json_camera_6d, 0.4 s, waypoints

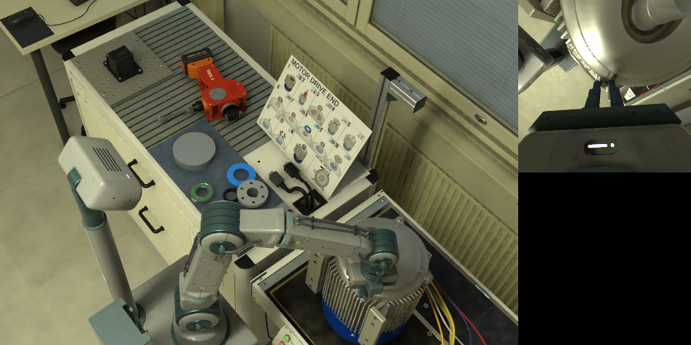R 265 298 1578, -2 59 80, 99 -7 8, 16. Base. Camera 1798, 2 -59 -81
{"arm": {"position": [0.265, 0.298, 1.578], "rotation": [-0.107, -0.801, 0.589, 0.994, -0.073, 0.080], "gripper": 0.016}, "base": [0.000, 0.000, 0.000]}

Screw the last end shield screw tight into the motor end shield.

{"arm": {"position": [0.265, 0.297, 1.579], "rotation": [-0.593, -0.654, 0.470, 0.805, -0.467, 0.365], "gripper": 0.000}, "base": [0.000, 0.000, 0.000]}
